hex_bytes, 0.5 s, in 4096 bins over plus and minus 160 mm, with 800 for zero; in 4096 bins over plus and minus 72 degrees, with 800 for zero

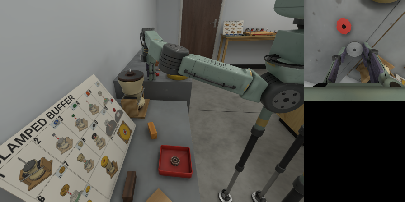R -23 351 878, 0 100 0, 46 0 -89, 44. Camera 470, -2 52 85, 100 4 0

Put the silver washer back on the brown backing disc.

68891349C800800800B63
